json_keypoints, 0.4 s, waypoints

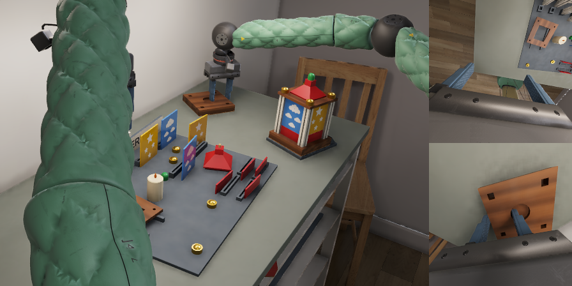R 966 -511 30, 0 0 -100, 54 84 0, 48. L 686 361 340, 0 0 -100, 0 -100 0, 110. Base. Camera 216 852 709, 42 -77 -48, -85 -52 8
{"right": {"points": [966.2, -510.8, 150.4, 947.8, -539.7, 30.4, 984.5, -482.2, 30.3]}, "left": {"points": [686.6, 360.9, 460.4, 686.4, 296.0, 340.3, 686.3, 426.0, 340.4]}, "base": [0.0, 0.0, 0.000]}

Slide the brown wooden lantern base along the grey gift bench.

{"right": {"points": [964.5, -512.1, 150.4, 948.4, -539.3, 30.4, 980.5, -484.8, 30.4]}, "left": {"points": [686.9, 361.6, 460.0, 686.9, 296.7, 339.9, 686.8, 426.7, 340.0]}, "base": [0.0, 0.1, 0.000]}
